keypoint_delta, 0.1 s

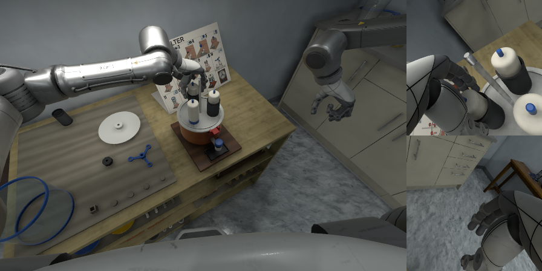R 419 459 406, 0 100 0, 91 0 -42, 42, tips 14 22 134, 26 79 135, 7 80 135, -11 44 71. L -37 454 510, -1 100 0, -76 -1 -65, 52, tips 13 -16 134, 26 -84 135, 7 -85 135, -11 -44 67. Base. Head -6 56. Camera 664, 0 83 56, 100 0 0

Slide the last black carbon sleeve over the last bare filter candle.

R500500500496500502504500498t500500500m500500500r500500500 L500481499496500497504500504t500503499i500497500m500497500r500500503 B500500500 E500500
